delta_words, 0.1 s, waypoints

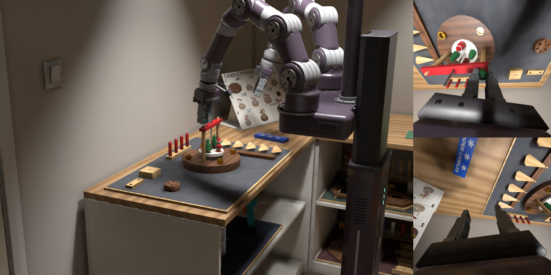R 228 495 2426, -34 94 0, 0 0 -100, 56. L -12 515 2010, -13 98 12, -65 0 -76, 19. Base. Camera 728, 0 28 96, 100 0 0

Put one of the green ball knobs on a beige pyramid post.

R near 1 tipright 1 L down 3 close 19
